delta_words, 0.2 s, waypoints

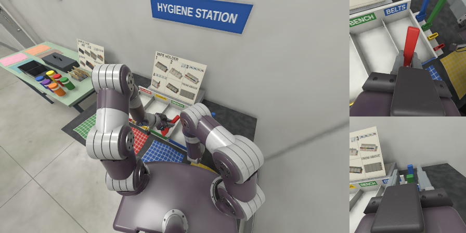R 206 596 375, 47 0 88, 88 0 -47, 48. L -22 632 394, 65 70 31, 44 -1 -90, 23. Base. Camera 807, 0 82 58, 100 0 0

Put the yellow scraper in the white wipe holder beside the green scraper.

R right 1 down 1 away 1 tipaway 0 L right 1 away 1 close 10 B488502489
